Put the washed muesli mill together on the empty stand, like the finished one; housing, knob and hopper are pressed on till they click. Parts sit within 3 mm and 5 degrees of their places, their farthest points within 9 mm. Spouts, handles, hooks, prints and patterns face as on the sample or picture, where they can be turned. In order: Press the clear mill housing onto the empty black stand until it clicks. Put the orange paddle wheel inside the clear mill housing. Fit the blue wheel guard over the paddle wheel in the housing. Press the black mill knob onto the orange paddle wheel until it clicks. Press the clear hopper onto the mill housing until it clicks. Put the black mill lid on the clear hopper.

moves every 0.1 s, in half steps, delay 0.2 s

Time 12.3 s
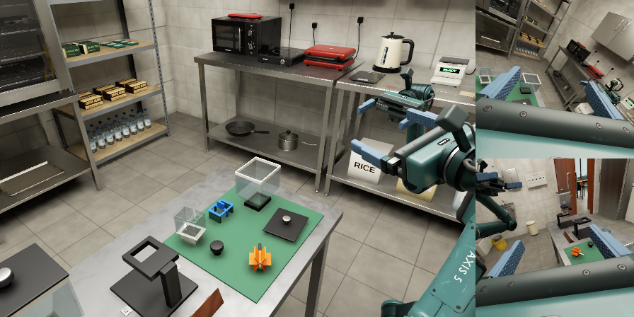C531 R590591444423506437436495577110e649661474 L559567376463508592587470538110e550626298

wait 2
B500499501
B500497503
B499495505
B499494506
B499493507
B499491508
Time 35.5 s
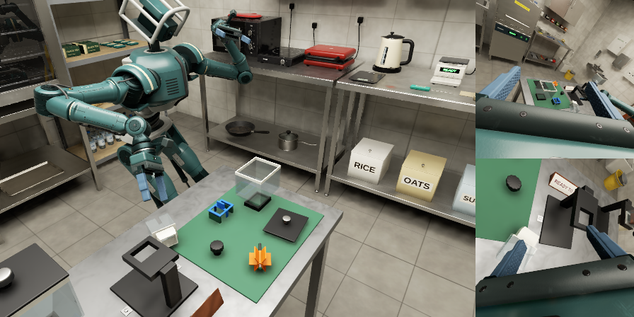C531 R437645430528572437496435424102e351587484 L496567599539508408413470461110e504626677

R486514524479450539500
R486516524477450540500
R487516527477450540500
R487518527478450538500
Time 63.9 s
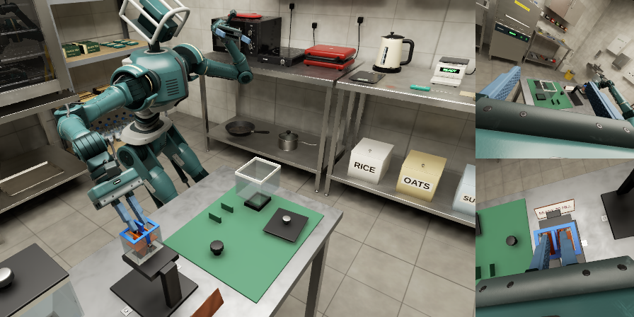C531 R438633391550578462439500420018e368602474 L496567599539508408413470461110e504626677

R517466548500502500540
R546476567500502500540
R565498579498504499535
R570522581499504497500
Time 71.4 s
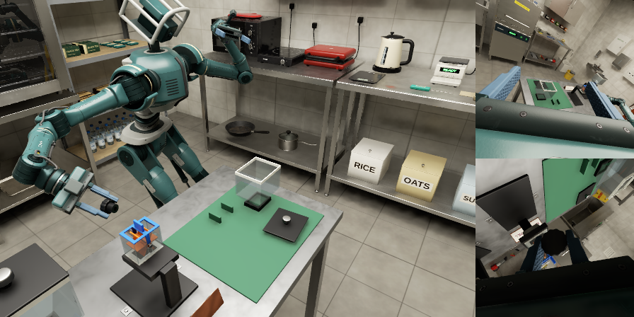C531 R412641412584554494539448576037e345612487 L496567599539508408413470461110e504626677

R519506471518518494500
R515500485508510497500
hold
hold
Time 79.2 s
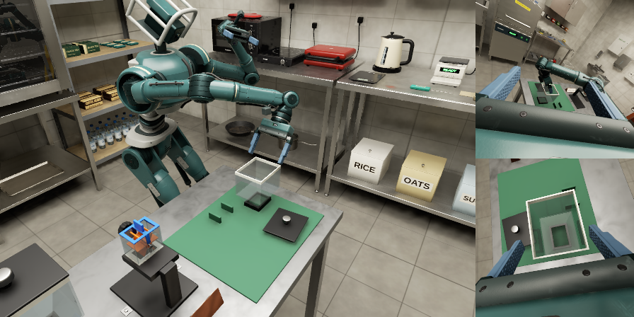C531 R518645487461577449420500560110e467588504 L504567592539508408413470461110e512626671

hold
hold
hold
R495510491
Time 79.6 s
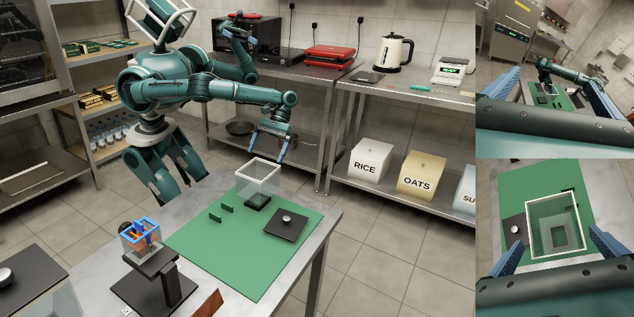C531 R518645487462577449420500560110e466588505 L503567593539508408413470461110e511626671

R489524480498500499500
R482538471
R478544469
R478544469
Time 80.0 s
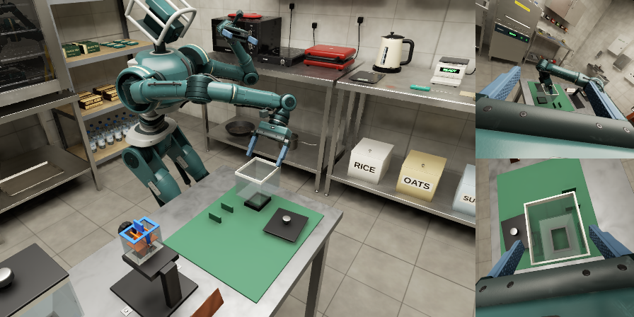C531 R515649484462576448420501560110e464589501 L503567593539508408413470461110e511626671

R479540472
R483536478
R486528481
R491516490
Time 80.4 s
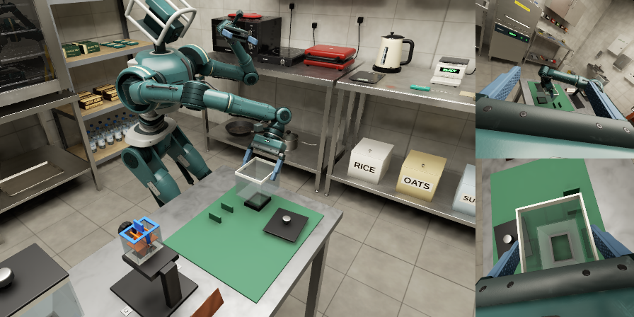C531 R511658478462576448420501560110e462593496 L503567593539508408413470461110e511626671

hold
hold
R500500500500500500486
hold
hold
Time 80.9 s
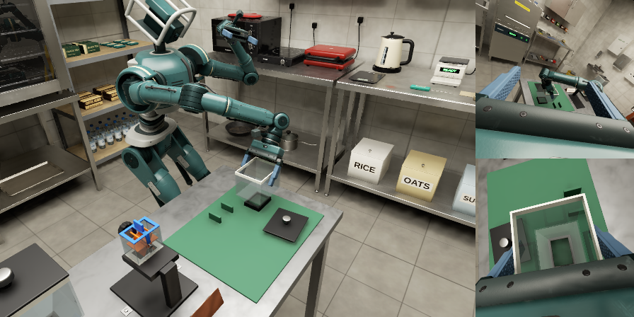C531 R510661476462576448420501560110e461594495 L503567593539508408413470461110e511626671

hold
hold
hold
R500482500
R500462500
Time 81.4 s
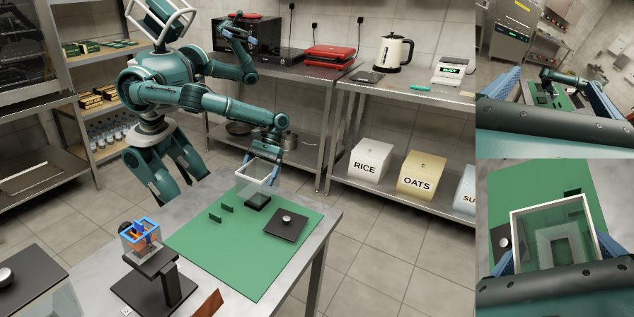C531 R510661476462576448420501560106e461594495 L503567593539508408413470461110e511626671

R498428495
R492400488
R480386476
R468388463
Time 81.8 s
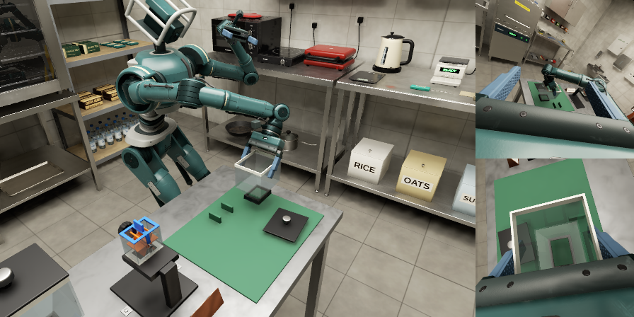C531 R509646475462577448420501560106e458586494 L503567593539508408413470461110e511626671

R457396447
R448406437
R441416428
R435426421
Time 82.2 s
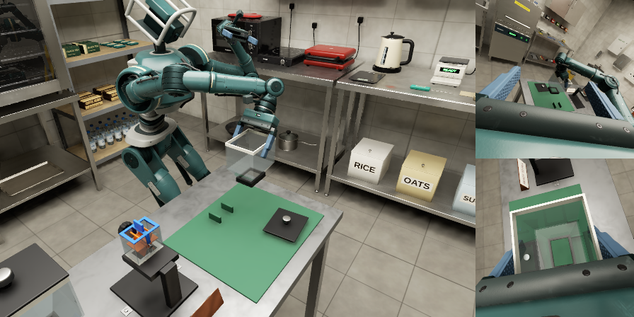C531 R500623464462577448420501560106e446574487 L503567593539508408413470461110e511626671

R431436417e432472470
R429444416
R428450414
R427456411
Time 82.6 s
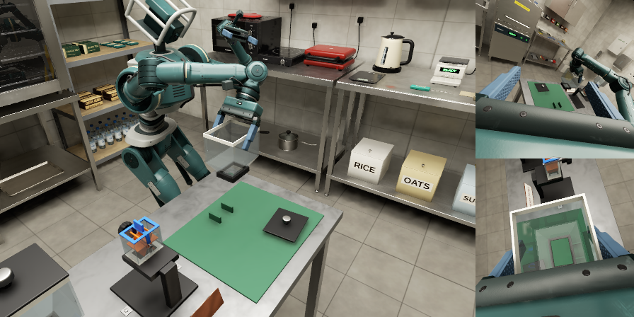C531 R483607444462577448420500560106e431568480 L503567593539508408413470461110e511626671

R426462408
R422466407499502502500
R422470407
R423476405
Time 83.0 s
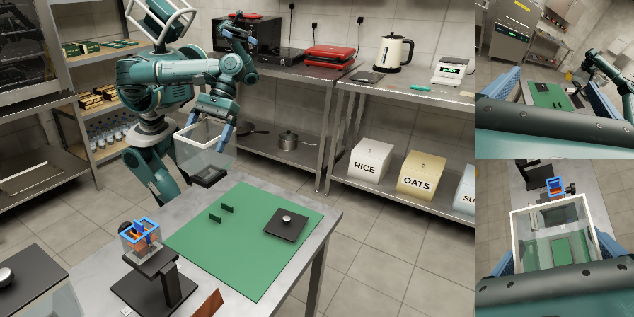C531 R468600426461576448420500560106e418569475 L503567593539508408413470461110e511626671

R423482405
R422486407
R427494411e481522488
R436502419e492526488
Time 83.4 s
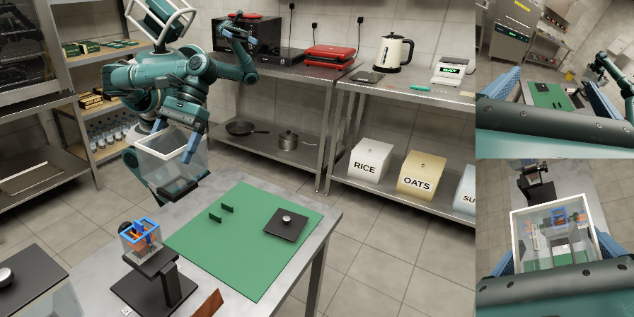C531 R450596405461576449420500560106e410571472 L503567593539508408413470461110e511626671

R453510441
R472512464
R487506484
hold
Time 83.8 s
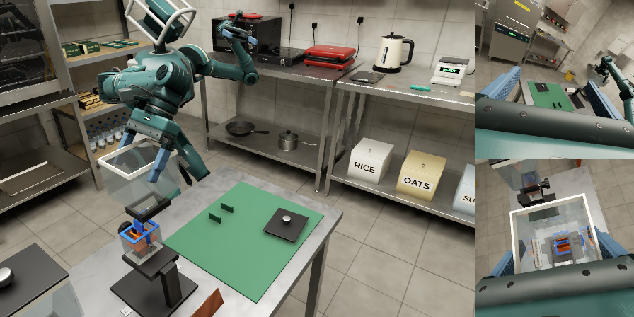C531 R439598391461576448420500560106e408576470 L503567593539508408413470461110e511626671

hold
hold
hold
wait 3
R502498501
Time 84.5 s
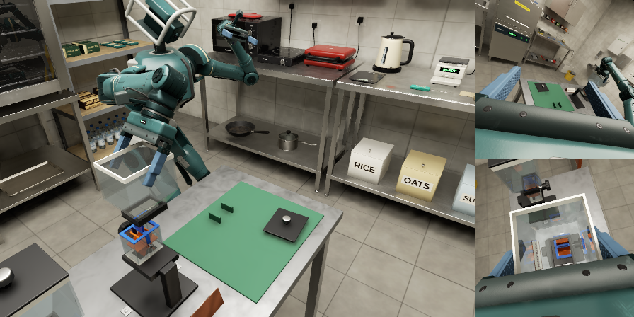C531 R439598391461576448420500560106e408576470 L503567593539508408413470461110e511626671

hold
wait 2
R488504493
R478508486
R476516484501500498500e486518492
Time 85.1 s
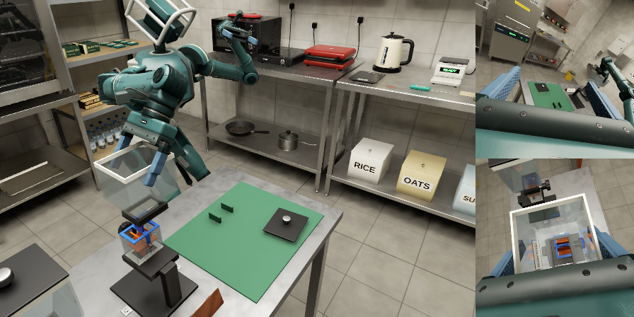C531 R438599390461576448420500560106e408576470 L503567593539508408413470461110e511626671

R483522489
R490530494
R496536498
R500538500
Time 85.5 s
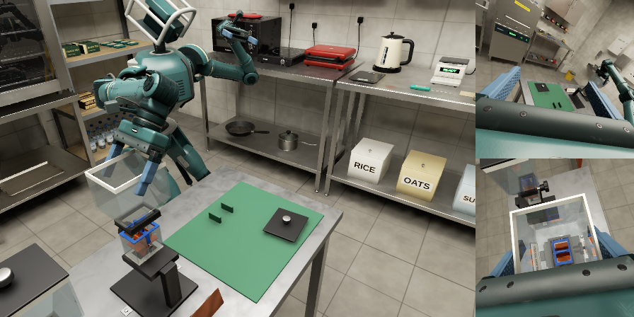C531 R434604387462576448420501560106e404580468 L503567593539508408413470461110e511626671

R502534501
R501520503
R499506502
hold
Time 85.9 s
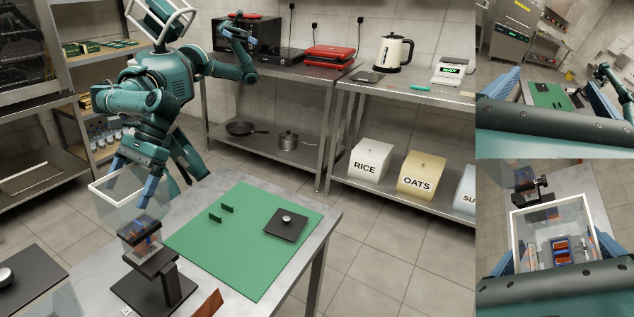C531 R434611387461576448420500560106e402583467 L503567593539508408413470461110e511626671

hold
hold
R502510501
R502522501
R500530500
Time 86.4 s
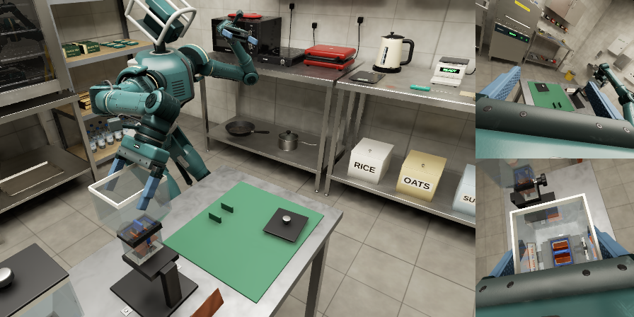C531 R434612387462576448420501560106e402583467 L503567593539508408413470461110e511626671

R498542499
R497542497
hold
hold
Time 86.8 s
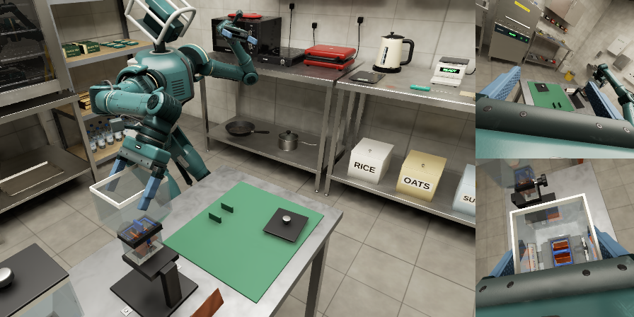C531 R434612388461575447420501560106e402584467 L503567594539507408413470461110e511626671

R499542497504500500500
hold
R499540497
R499528497
R499514497
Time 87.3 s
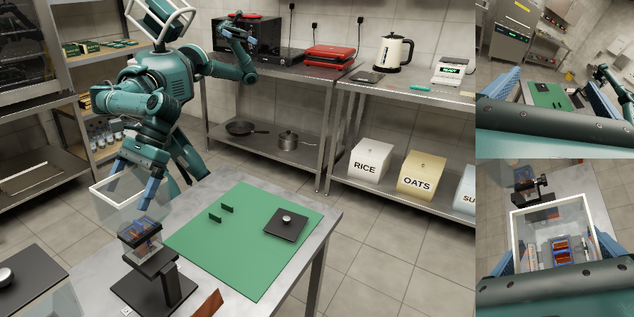C531 R434612388461576447420501560106e402584467 L503567594539507408413470461110e511626671

R500506500
R500502500503500499510
R500500500502500501500
hold
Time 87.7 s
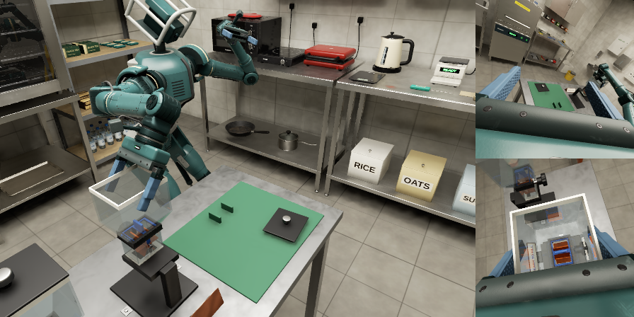C531 R434612387462576448420501560110e402584467 L503567593539508408413470461110e511626671

hold
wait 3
R498502499
hold
hold
